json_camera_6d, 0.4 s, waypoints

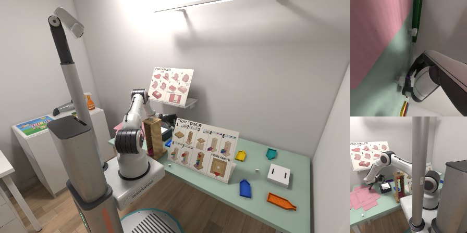R 38 113 1536, 73 65 -20, 54 -38 75, 3, tips 25 48 154, 26 82 156, 9 62 101, -14 57 90, -30 56 81. Base. Camera 1561, -5 -91 -42
{"arm": {"position": [0.038, 0.113, 1.536], "rotation": [-0.415, 0.656, 0.631, 0.545, -0.376, 0.749], "gripper": 0.003, "thumb": [0.025, 0.048, 0.154], "index": [0.026, 0.082, 0.156], "middle": [0.009, 0.062, 0.101], "ring": [-0.014, 0.057, 0.090], "little": [-0.030, 0.056, 0.081]}, "base": [0.000, 0.000, 0.000]}

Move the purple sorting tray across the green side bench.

{"arm": {"position": [-0.011, 0.083, 1.556], "rotation": [-0.414, 0.656, 0.631, 0.545, -0.377, 0.749], "gripper": 0.000, "thumb": [0.026, 0.055, 0.151], "index": [0.027, 0.076, 0.153], "middle": [0.009, 0.062, 0.094], "ring": [-0.014, 0.058, 0.083], "little": [-0.030, 0.057, 0.076]}, "base": [0.000, 0.000, 0.000]}
